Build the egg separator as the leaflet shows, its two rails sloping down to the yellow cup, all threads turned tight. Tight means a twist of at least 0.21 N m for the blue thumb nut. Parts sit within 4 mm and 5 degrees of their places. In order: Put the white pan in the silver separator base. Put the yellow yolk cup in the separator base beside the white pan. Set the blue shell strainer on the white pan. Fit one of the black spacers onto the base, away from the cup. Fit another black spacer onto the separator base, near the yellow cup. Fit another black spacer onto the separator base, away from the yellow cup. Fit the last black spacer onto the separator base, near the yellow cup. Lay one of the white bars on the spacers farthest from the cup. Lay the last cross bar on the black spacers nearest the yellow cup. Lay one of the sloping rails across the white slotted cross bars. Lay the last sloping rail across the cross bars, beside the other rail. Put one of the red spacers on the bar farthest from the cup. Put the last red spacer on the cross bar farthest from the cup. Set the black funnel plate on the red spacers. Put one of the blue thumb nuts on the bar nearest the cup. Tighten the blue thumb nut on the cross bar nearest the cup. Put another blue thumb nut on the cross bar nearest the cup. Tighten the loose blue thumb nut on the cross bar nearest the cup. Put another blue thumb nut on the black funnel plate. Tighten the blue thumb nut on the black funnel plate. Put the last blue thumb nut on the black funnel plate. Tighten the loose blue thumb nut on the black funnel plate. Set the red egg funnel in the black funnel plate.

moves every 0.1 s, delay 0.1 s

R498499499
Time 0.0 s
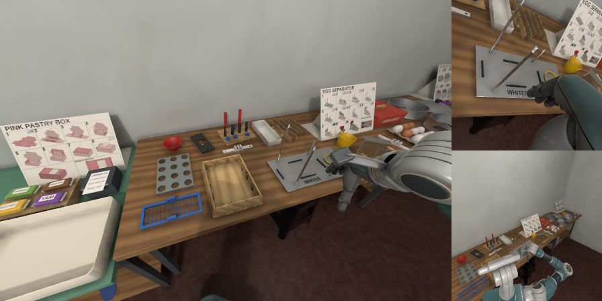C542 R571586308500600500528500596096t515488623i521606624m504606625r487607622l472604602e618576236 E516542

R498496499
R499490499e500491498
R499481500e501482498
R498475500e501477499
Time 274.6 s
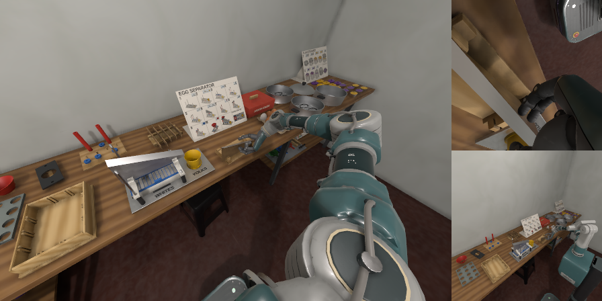C546 R516634394407528526509582444031t515524624i524570625m507569625r490540566l478539560e578560324 E465545

Rt500503500m500496500
Rt500503500i500496500m500496500
Rt500503500i500496500m500496500
Rt500503500i500496500m500496500
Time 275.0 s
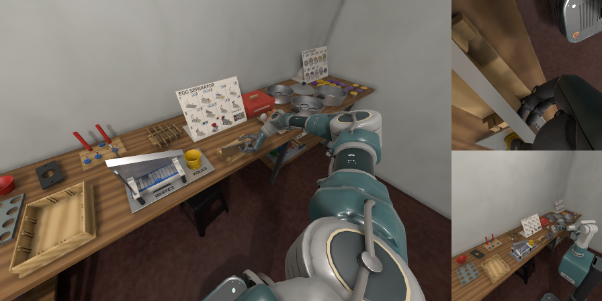C546 R516634394407528526509582444023t515527624i524566625m507565625r490540566l478539560e578560324 E465545

Rt500503500i500496500m500496500
Rt500504500i500496500m500496500
Ri500496500m500495500
Rt499504500i500496500m500495500
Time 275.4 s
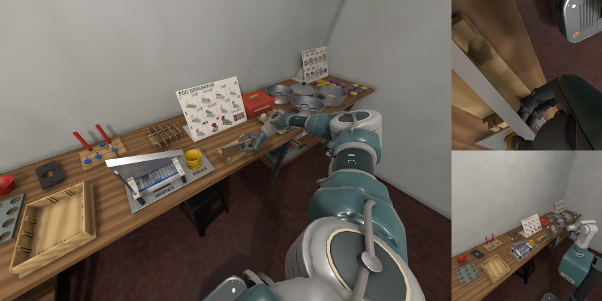C546 R516634394407528526509582444014t516531624i524561625m507560625r490540566l478539560e578560324 E465545

Rt499504500i500496500m500495500
Rt500504500i500496500m500495500
Rt500504500i500496500m500496500
Rt500504500i500495500m500497500
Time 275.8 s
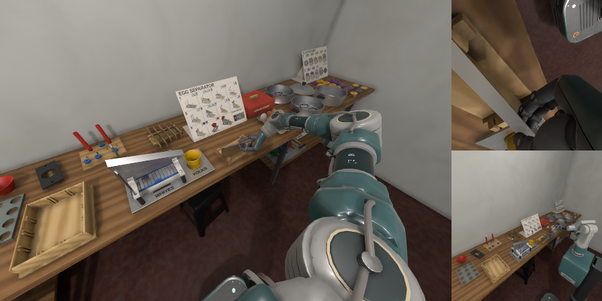C546 R516634394407528526509582444004t515536624i524556625m507553625r490540566l478539560e578560324 E465545

Rt500504500m500499500
Rt501507498i499497499m499496498
Rt503522490i497491495m498489493r500500497l501501498
Rt505535481i495485492m498482489
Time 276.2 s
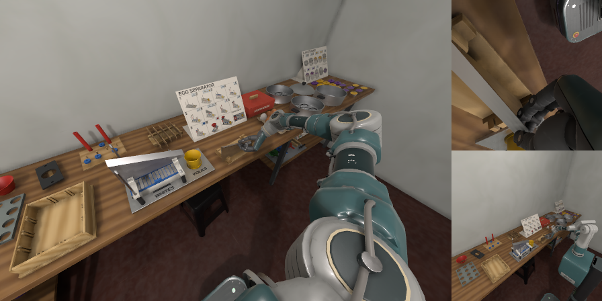C546 R516634394407528526509582444000t515538625i524552625m506552626r490540566l478539560e578560324 E465545

Rt505536479i495483491m499481488r500500497l501500497
Ri497482491m500480488r500500497l501500498
Rl501500498
Ri496483492r500500497l500500498
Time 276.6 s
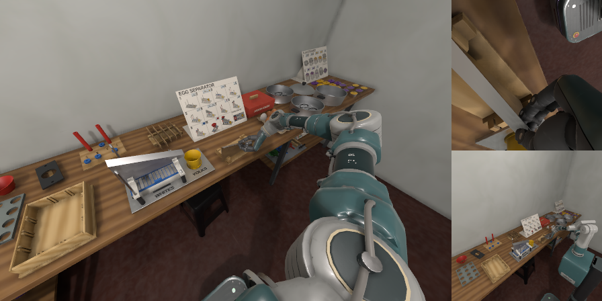C546 R516634394407528525509582444000t515541623i523551624m506551625r490540562l479539557e578560324 E465545

Rl500500498
Rr500501497l500500498
hold
Ri496484491r500501498l500501498
hold
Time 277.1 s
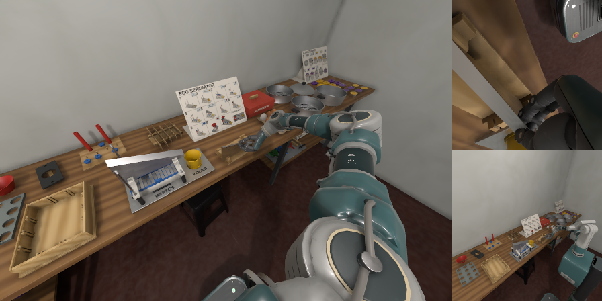C545 R516634394407528525509582444000t516540624i524550624m506551625r490541558l479540553e578560324 E465545

hold
R500499499499500499500t504536479i495485492r500501499l500501499
R499498500498500497500
R499496500497500497500
R499495500498500498500r499501499
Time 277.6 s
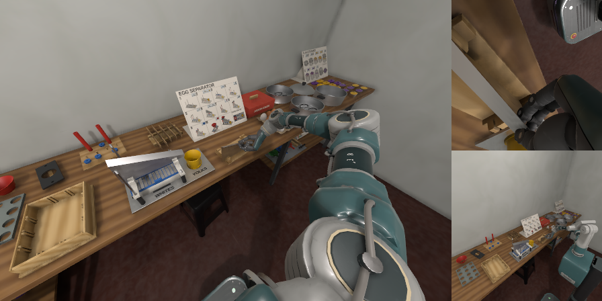C545 R516634394408531525511581442000t516540623i524550624m506551625r490542557l478541552e577560325 E465545

R499493500
R499491498
R499488497500500500500
R499484497
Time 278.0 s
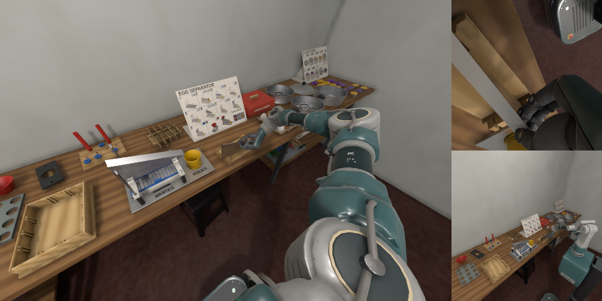C546 R516632394408532524512580441000t516541623i524551624m506551625r489542556l478541551e577559325 E465545

R500481497502500502500t503535480m498481487
R502480496503500503500
R502485497
R500493498501500501500
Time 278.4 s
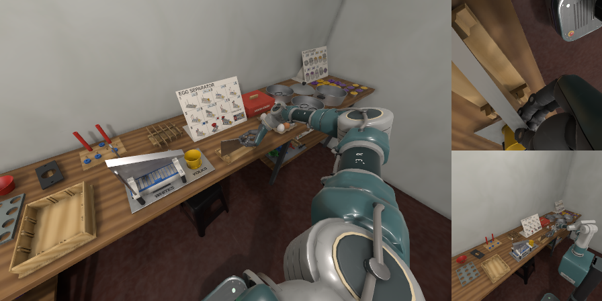C546 R517625394408529525510581443000t516541623i524551624m506551625r489542556l478541551e580557322 E465545

hold
R499499498
hold
R496489495
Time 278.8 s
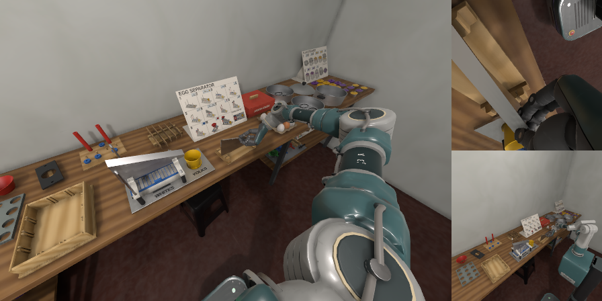C546 R516624394408529525510582443000t516541623i524551624m507551625r489542556l478541551e581557322 E465545

R487473491500501500500
R475463485
R465464479
R459470476500501500500e503492497
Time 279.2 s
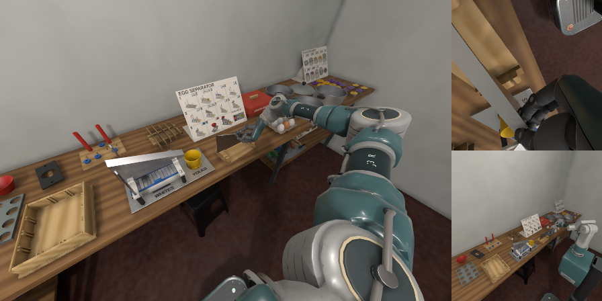C546 R510614390408529526510582443000t516541623i524551624m507551625r489542556l478541551e584555319 E465545

R456472476e500490498
R456473475500501501500
R456474475
R455477474500501500500t502535480
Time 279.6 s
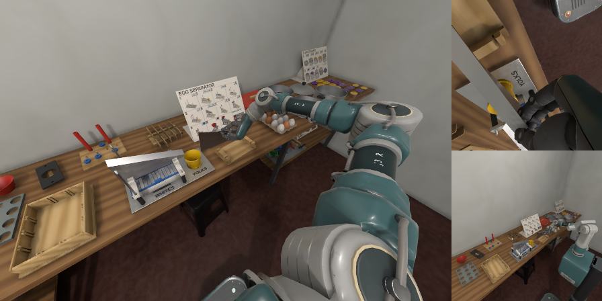C546 R492603381408529527508582443000t516541623i524551624m507551625r489542556l478541551e585552319 E465545

R453482473501501500500
R451488473501501500500
R451493473500501501500
R451497472500502501500e476488515
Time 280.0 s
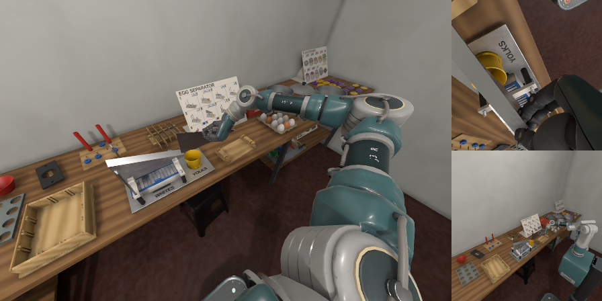C545 R473597371409529529508582443000t516541623i524551624m507551625r489542556l478541551e581549322 E465545

R451499472
R451498472501501500500
R451499472500501500500
R450499472
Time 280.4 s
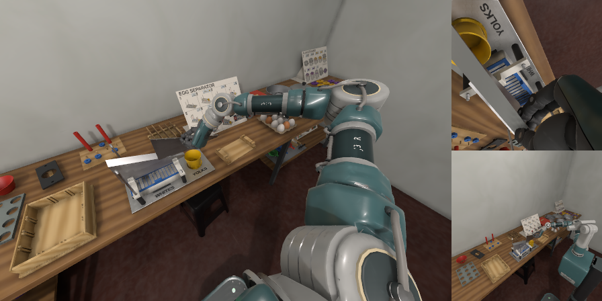C546 R454597360409528531506582443000t516541623i524551624m507551625r489542556l478541551e570544328 E465545

R450499472501501500500e458480513
R451499472501502500500
R452498472
R456499474500501501500
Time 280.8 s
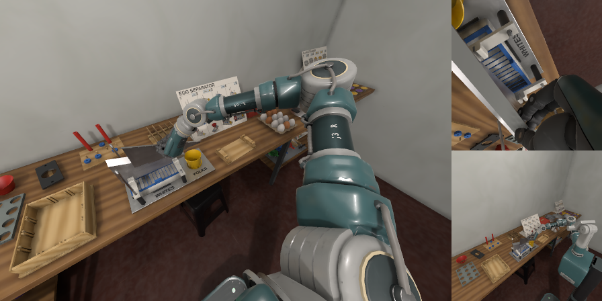C546 R434597350410528533505582443000t516541623i524551624m507551625r489542556l478541551e553536334 E465545

R463500478
R473504484
R484509490501501500500
R493514495t501535480
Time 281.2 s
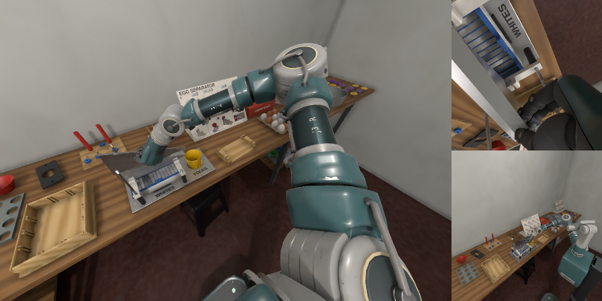C545 R421598342410528533504582443000t516541623i524551624m507551625r489542556l478541551e537530335 E465545

R498513497
R500512498
R500511498
R499509498
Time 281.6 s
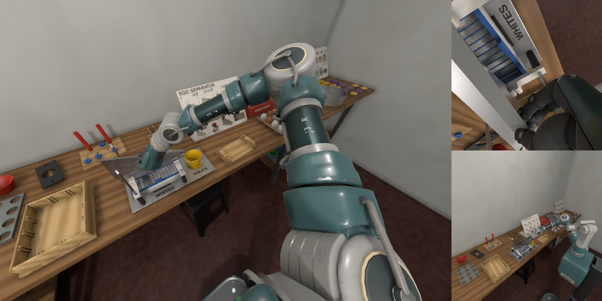C546 R420604342410528534504582443000t516541623i524551624m507551625r489542556l478541551e532530335 E465545

hold
hold
hold
R501503499500499500500
